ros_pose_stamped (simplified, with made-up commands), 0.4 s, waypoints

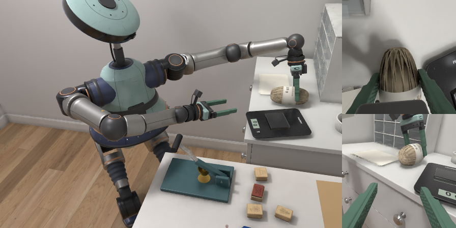R 305 343 91, 9 98 -17, 100 -9 0, 68. L 401 628 80, 31 -11 -94, 68 -67 30, 59. Camera 1118 -287 816, -74 33 -59, 47 88 -10
right_pose: {position: {x: 0.3046, y: 0.3427, z: 0.0914}, orientation: {x: -0.563, y: -0.518, z: -0.475, w: 0.434}}
right_gripper: {position: 0.0680}
left_pose: {position: {x: 0.4012, y: 0.6281, z: 0.0796}, orientation: {x: 0.904, y: 0.392, z: 0.123, w: 0.113}}
left_gripper: {position: 0.0592}

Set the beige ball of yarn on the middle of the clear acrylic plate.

right_pose: {position: {x: 0.3047, y: 0.3428, z: 0.0914}, orientation: {x: -0.563, y: -0.519, z: -0.475, w: 0.434}}
left_pose: {position: {x: 0.3986, y: 0.6254, z: 0.0796}, orientation: {x: 0.902, y: 0.398, z: 0.124, w: 0.113}}
left_gripper: {position: 0.0540}
